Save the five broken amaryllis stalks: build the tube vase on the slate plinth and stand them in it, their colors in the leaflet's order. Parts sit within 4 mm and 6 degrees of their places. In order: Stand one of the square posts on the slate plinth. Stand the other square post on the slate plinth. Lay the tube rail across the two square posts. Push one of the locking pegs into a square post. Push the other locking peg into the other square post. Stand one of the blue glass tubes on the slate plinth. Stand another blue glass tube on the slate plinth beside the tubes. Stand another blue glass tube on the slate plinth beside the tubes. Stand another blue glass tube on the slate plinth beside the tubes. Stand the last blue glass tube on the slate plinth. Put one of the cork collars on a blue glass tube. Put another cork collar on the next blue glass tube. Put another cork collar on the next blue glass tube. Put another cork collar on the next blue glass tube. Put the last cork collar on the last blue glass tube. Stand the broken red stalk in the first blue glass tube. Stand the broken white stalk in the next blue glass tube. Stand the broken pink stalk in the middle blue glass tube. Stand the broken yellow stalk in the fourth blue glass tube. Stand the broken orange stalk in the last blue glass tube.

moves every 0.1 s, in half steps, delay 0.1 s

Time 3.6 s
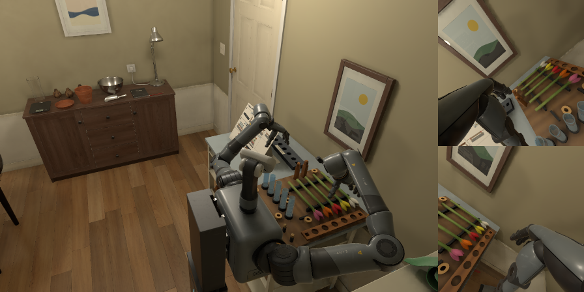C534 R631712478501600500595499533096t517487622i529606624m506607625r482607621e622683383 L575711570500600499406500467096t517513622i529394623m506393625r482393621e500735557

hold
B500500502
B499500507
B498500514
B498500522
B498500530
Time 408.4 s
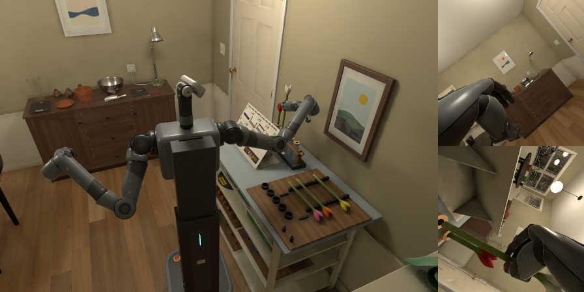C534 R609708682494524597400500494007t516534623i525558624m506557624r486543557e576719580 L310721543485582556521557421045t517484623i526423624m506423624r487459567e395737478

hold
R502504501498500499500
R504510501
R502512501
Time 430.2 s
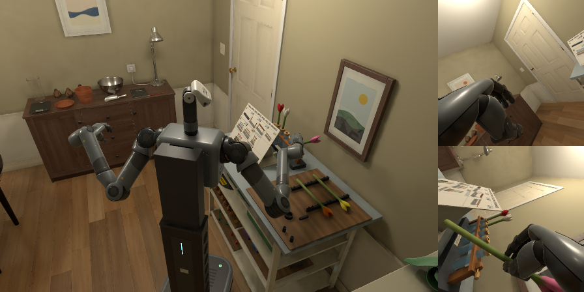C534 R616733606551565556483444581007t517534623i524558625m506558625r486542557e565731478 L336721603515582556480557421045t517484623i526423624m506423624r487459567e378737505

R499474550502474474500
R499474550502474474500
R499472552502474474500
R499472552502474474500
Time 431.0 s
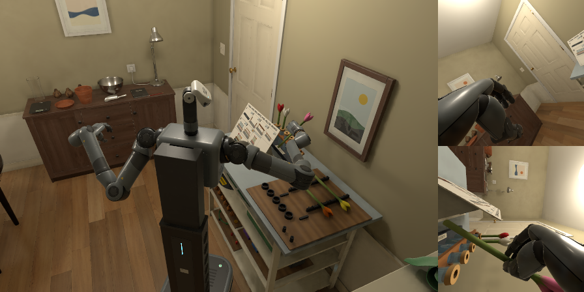C534 R615721630547543577434459563007t517534623i524558625m506558625r486542557e589699492 L336721603515582556480557421045t517484623i526423624m506423624r487459567e378737505

R499470556502474476500
R501468554502476476500e514456564
R503466555504478476500e511490559
R501468558502478476500e510510565 Le500498500
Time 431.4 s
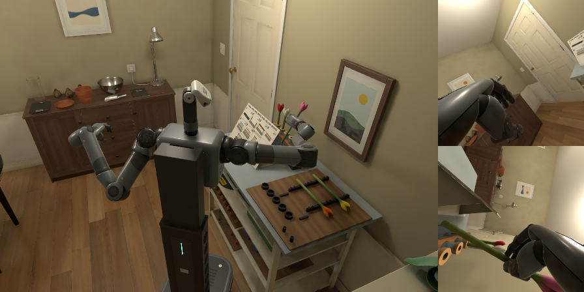C534 R614714642538533586417472548007t516534623i524558625m506558625r486542557e594685506 L336721603515582556480557421045t517484623i526423624m506423624r487459567e378737505

R500464564502476476500
R497464572502474476500
R495466574502474476500
R495470574502476476500
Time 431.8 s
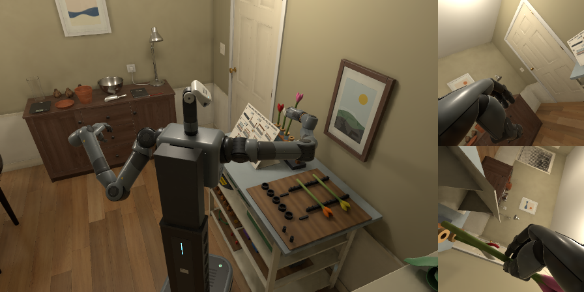C534 R614706656528525593406488532007t516534623i524558625m506558625r486542557e596687522 L337721603515582556480557421045t517484623i526423624m506423624r487459567e378737505

R495488556502482482500
R497514530501490490500
R499524508
hold
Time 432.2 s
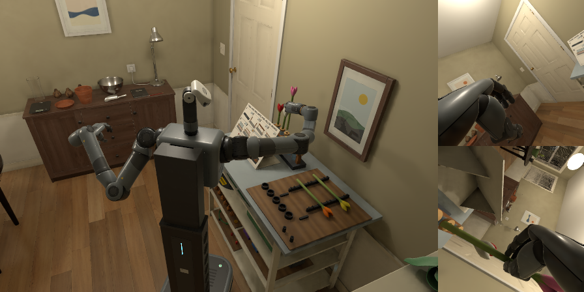C534 R613704668518521596402500519007t516534623i524558625m506558625r486542557e594690538 L336721603515582555480557421045t517484623i526423624m506423624r487459567e378737505

hold
hold
hold
Rt502515495
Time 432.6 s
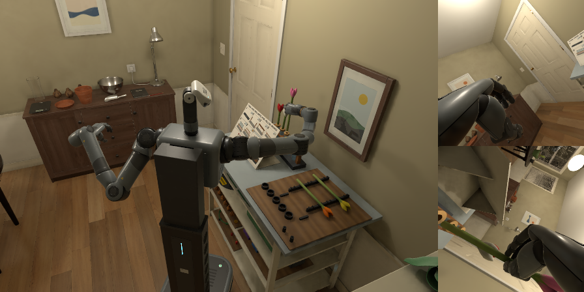C534 R613706668518521596402500519007t516534623i524558625m506558625r486542557e594691538 L336721603515582556480557421045t517484623i526423624m506423624r487459567e378737505

hold
hold
R500500500
R500500500
